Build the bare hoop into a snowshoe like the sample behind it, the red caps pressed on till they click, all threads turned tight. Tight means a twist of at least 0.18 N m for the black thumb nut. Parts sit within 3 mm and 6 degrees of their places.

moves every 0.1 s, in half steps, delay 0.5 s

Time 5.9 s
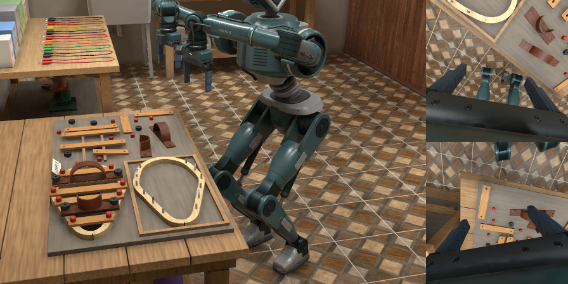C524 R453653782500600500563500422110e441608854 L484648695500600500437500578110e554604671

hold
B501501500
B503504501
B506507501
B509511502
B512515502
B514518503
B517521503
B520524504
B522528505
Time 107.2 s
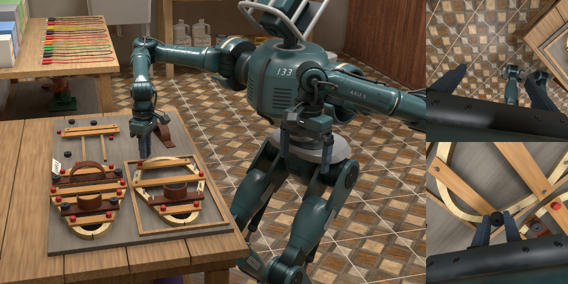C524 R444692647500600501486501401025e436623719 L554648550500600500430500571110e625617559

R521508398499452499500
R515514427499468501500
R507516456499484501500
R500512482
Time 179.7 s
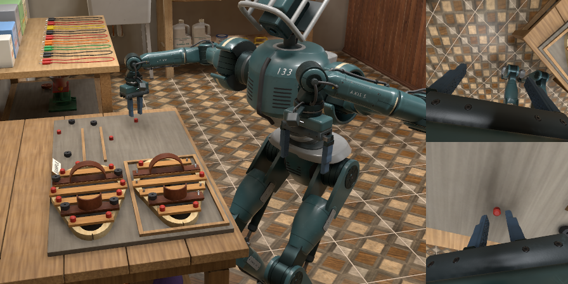C524 R419705769500600500429500430032e492642784 L554648550500600500430500571110e625617559

R500500500500500500468
hold
hold
hold
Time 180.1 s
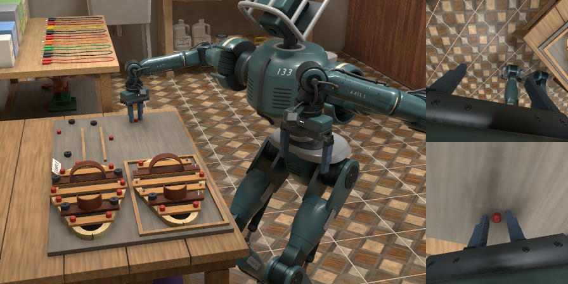C524 R419709769500600500429500430032e492643784 L554648550500600500430500571110e625617559

hold
hold
R500484500
R501462499
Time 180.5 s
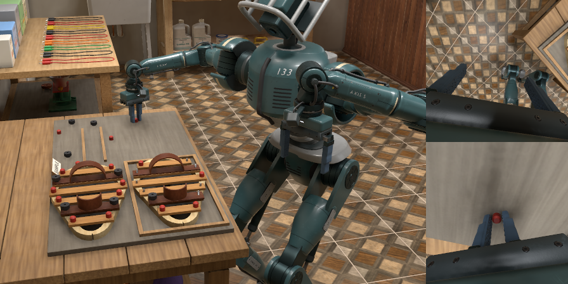C524 R419710769500600500429500430016e492643784 L554648550500600500430500571110e625617559

R505434493
R508414482e505490503
R521410454e504496502
R535420425e504496502
R546448405e500498500
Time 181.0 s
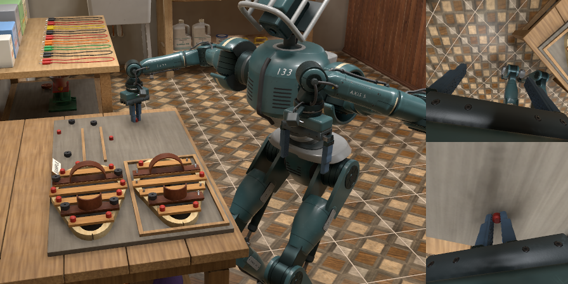C524 R419707769500600500429500430015e492642784 L554648550500600500430500571110e625617559

R554474390e494482500
R555494384e490478501
R556500380e473484494
R556502383e458492486
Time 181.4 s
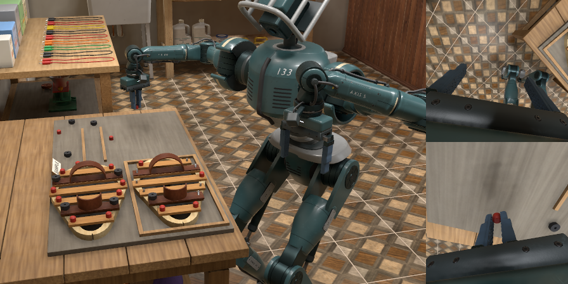C524 R423689762500600500429500430015e494640785 L554648550500600500430500571110e625617559

R558504381e446492481
R558504381e431494471
R556502380
R555502381497498500500
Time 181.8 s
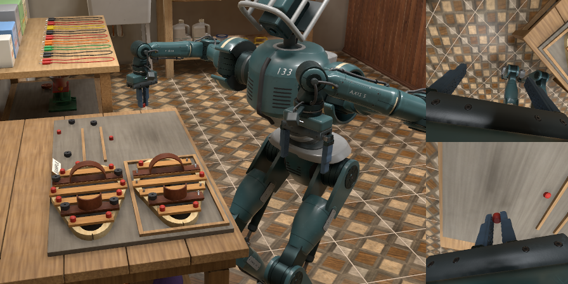C524 R434684739499600501429500430015e491637784 L554648550500600500430500571110e625617559

R559502377
R559502380
R558502381497500497500
R561500379
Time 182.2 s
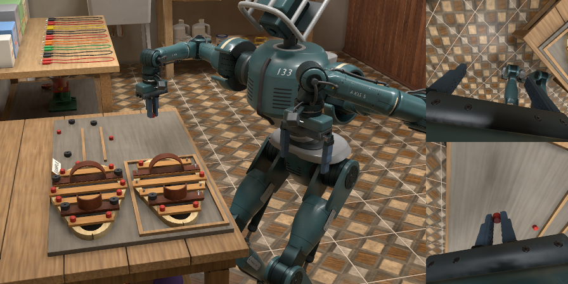C524 R445684714499600501429500430015e476635778 L554648550500600500430500571110e625616559

R559500380
R559500380e431476339
R558500381e452478339
R559500380e469484340
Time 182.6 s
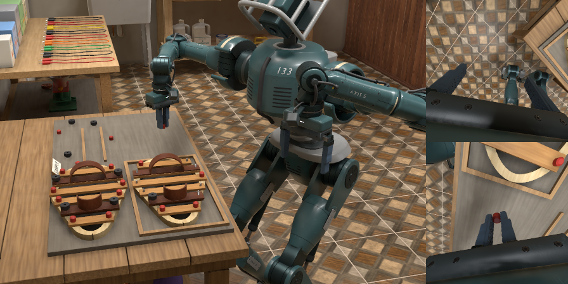C524 R457684689499600501429500429015e453629759 L554648550500600500430500571110e625616559

R560502382e489492344
R557510384e505498353
R556522388497500497500e519506368
R547540402
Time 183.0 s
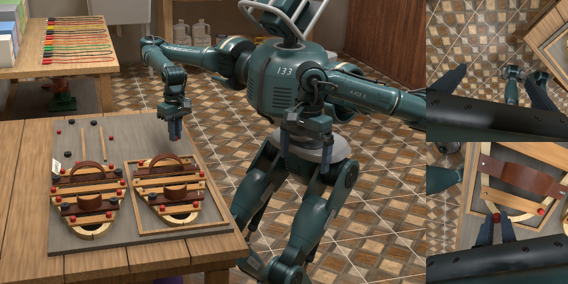C524 R469684664500600501429500429015e437624726 L554648550500600500430500571110e625617559

R534554427
R519554459
R505544482
R499524496
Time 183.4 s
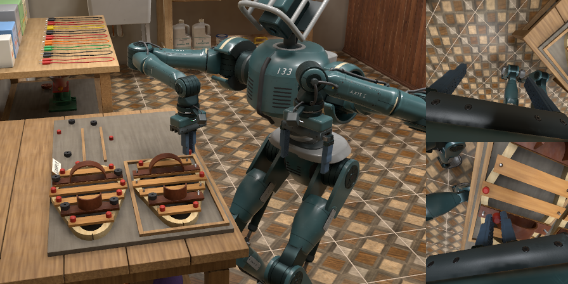C524 R481686638500600501429500429015e437624693 L554648550500600500430500571110e625617559

R499508499
hold
hold
R500502500
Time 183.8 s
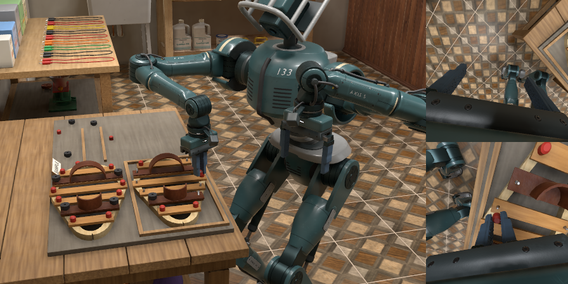C524 R487696625500600500429500429015e440630681 L554648550500600500430500571110e624617559

R499506499
R499512499
R500514500
R500514500
R500512500
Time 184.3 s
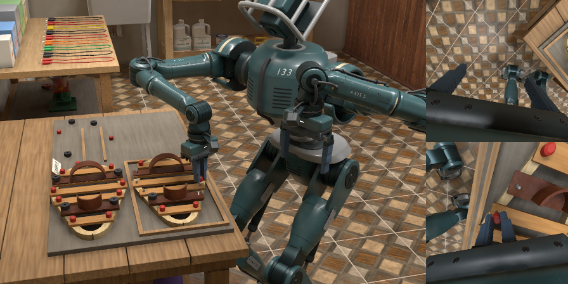C524 R487698625500600500429500429015e440630681 L554648550500600500430500571110e625617559

R499510499
hold
hold
R499508499
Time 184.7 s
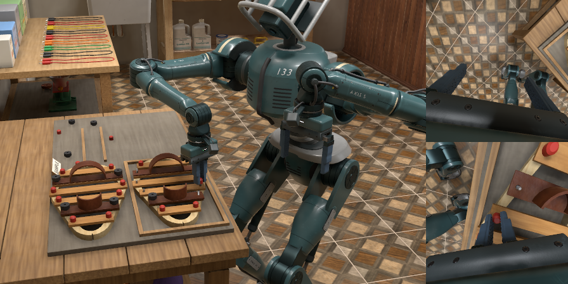C524 R487700625501600500429500429015e441632681 L554648550500600500430500571110e625617559

R499516499
R497522500
R497528500
hold
R497520500
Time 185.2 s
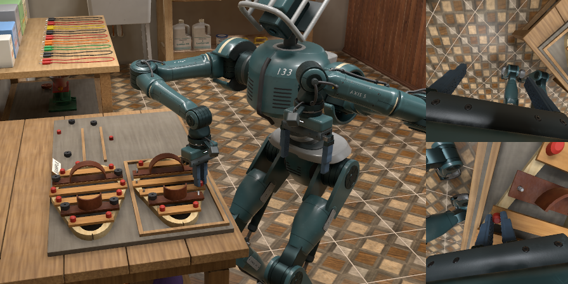C524 R487702625500600500429500429015e441632681 L554648550500600500430500571110e625617559

R497506500
R497494500
R497492500
hold
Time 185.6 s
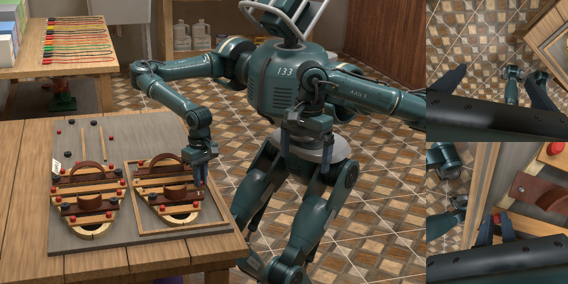C524 R487703625500600499429500429015e441633681 L554648550500600500430500571110e625617559

hold
R500498500
R500498500500500500510
R500498500500500500508
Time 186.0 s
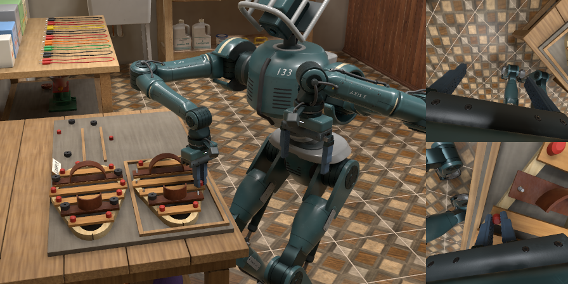C524 R487702625500600500429500429015e441633681 L554648550500600500430500571110e625617559

hold
hold
hold
R500488500
R500478497
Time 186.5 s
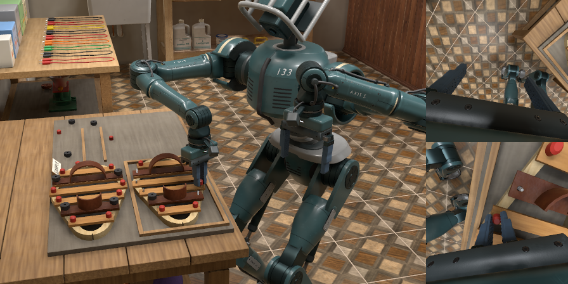C524 R487701625500600500429500429023e441632681 L554648550500600500430500571110e624617559

R500480497
R500490497
R500496500
hold
hold
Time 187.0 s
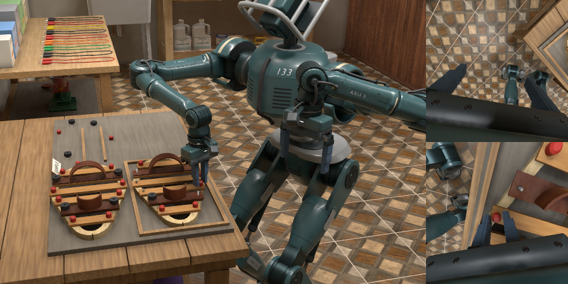C524 R487700625500600500429500429023e441631681 L554648550500600500430500571110e625617559

R500500500500500500477
hold
hold
hold
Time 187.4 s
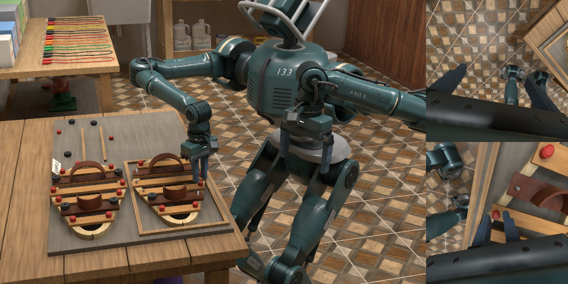C524 R487697624500600500429500429023e441630681 L554648550500600500430500571110e625617559

hold
hold
R500502500
R500508500
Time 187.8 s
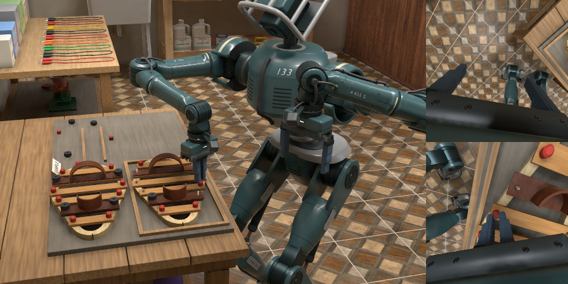C524 R487697624500600500429500429001e441630681 L554648550500600500430500571110e625617559

R500514500
R500518500
R500522500
R500528500
R500534500
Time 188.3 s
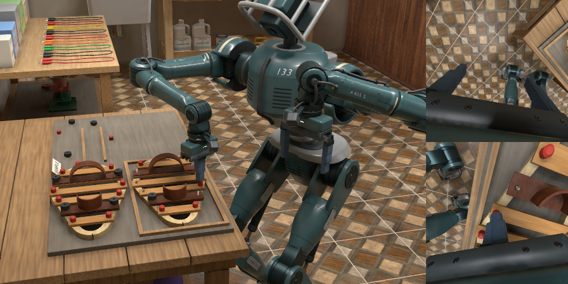C524 R487698624500600500429500429000e441631681 L554648550500600500430500571110e625617559

R501534501
hold
hold
R501518501
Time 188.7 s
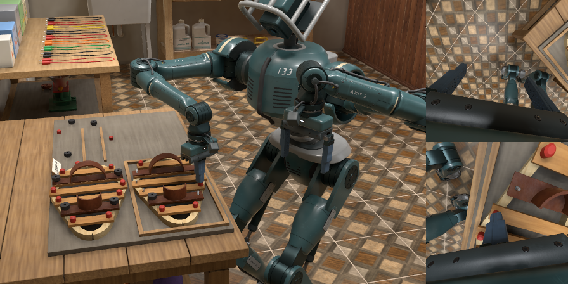C524 R487699624500600499429500429000e441631681 L554648550500600500430500571110e625617559

R501500501
R500470500e500476500 Le500500500
R500440500
R500438500
R500458500
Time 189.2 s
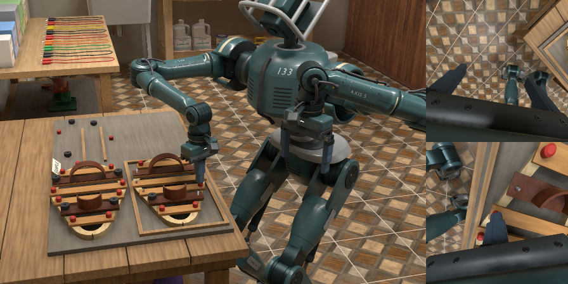C524 R487699624500600500429500429000e441631681 L554648550500600500430500571110e625617559

R500478500
hold
hold
hold
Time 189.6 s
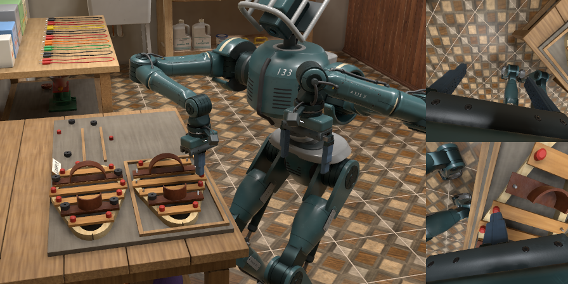C524 R487690624500600500429500429000e440626682 L554648550500600500430500571110e624617559

hold
hold
R501502499
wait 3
B499499502
B495495509
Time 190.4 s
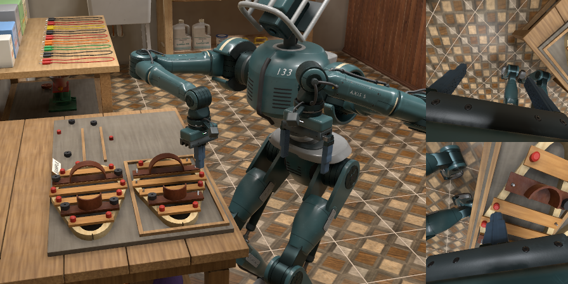C524 R487687624500600500429500429000e441624682 L554648550500600500430500571110e624617559

B490488519
B485482528
B480477537
B476472544
B473468550
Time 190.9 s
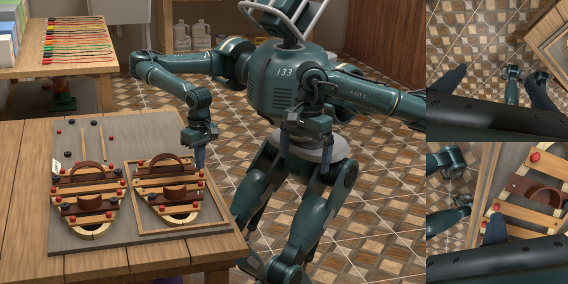C524 R487687624500600500429500429000e441624681 L555648550500600500429500571110e626617560

B471465556
B470464558
B470463560
B470463559
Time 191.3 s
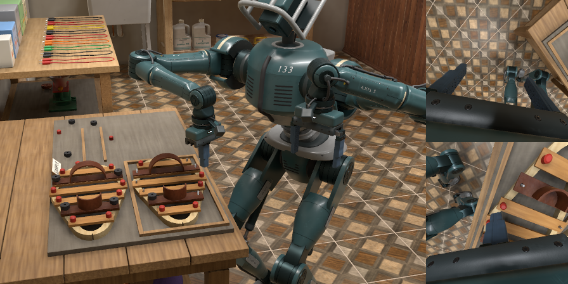C524 R492687628500600500436500423000e440624681 L566648561500600500423500564110e637617580

B471464556
R500500500 B472466553
B475470548
B479475541
